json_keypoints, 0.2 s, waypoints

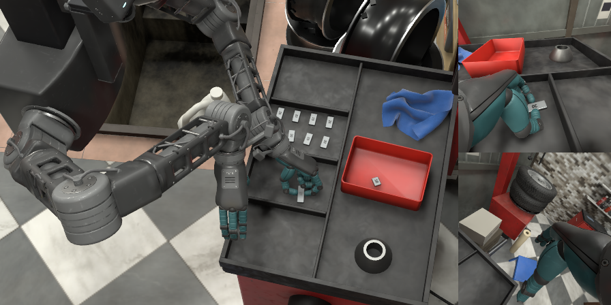R 454 -196 284, 0 0 -100, 26 -97 0, 96, tips 15 -12 123, 21 106 124, 4 106 125, -13 107 122. L 534 1 -4, 11 -49 -86, -98 -22 0, 7, tips 18 -31 106, 18 -61 108, 7 -44 74, -10 -40 66. Base. Camera 751 -812 1755, -21 44 -87, 95 29 -9
{"right": {"points": [454.1, -196.2, 404.4, 439.2, -140.0, 284.4, 469.0, -252.2, 284.4], "thumb": [14.9, -12.0, 123.1], "index": [21.1, 105.6, 124.2], "middle": [3.9, 106.3, 125.3], "ring": [-12.6, 106.7, 121.6]}, "left": {"points": [521.1, 60.1, 100.2, 521.1, -1.7, -3.5, 547.1, 4.2, -3.6], "thumb": [17.8, -30.7, 106.0], "index": [18.1, -60.7, 107.5], "middle": [6.7, -43.9, 73.7], "ring": [-10.1, -40.5, 65.6]}, "base": [0.0, 0.0, 0.000]}

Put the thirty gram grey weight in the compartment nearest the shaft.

{"right": {"points": [453.9, -196.3, 404.4, 439.1, -140.1, 284.4, 468.9, -252.2, 284.3]}, "left": {"points": [521.1, 59.8, 99.6, 524.3, -1.4, -4.1, 543.8, 3.0, -4.2], "thumb": [17.8, -34.8, 103.8], "index": [18.7, -56.6, 105.4], "middle": [6.7, -43.9, 71.4], "ring": [-10.1, -40.4, 63.2]}, "base": [-0.1, -0.1, 0.000]}
